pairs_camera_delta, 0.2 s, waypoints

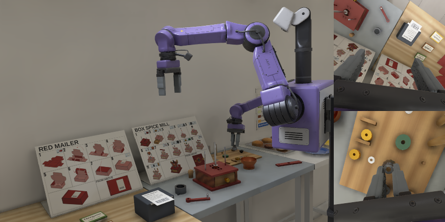R 408 202 1842, -10 99 -14, -86 -2 51, 17. L 13 -80 1230, 6 99 14, -60 15 -79, 94. Base. Camera 568, -7 -99 -15

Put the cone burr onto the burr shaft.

R: position x=-28 y=-20 z=-56 rotation rx=-0.2 ry=-2.8 rz=-0.3 grip=-17 | L: position x=+0 y=+0 z=-1 rotation rx=+0.1 ry=+0.0 rz=+0.1
